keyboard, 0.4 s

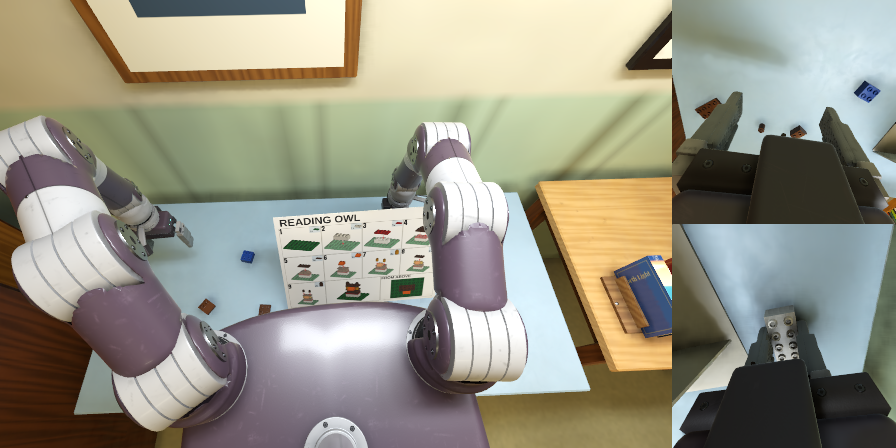R 182 899 501, 0 100 0, -4 0 100, 31. L -442 776 365, 0 100 0, 99 0 10, 94. Base. Camera 920, 0 88 48, 100 0 0

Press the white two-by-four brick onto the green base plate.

R> a12 r42 x31
